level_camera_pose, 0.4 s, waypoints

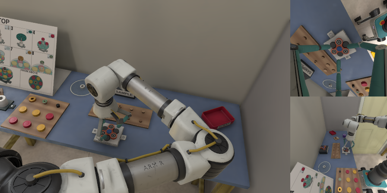R -86 734 543, 3 99 16, -97 7 -22, 61, tips 0 -36 183, 33 19 184, -32 18 184. Base. Camera 1573, 6 70 71, 100 -8 0
R478684386503599516403507478061t500500500i500500500m500500500 B500500500

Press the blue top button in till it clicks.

R478672385509590542403518482060i499499500m499500500
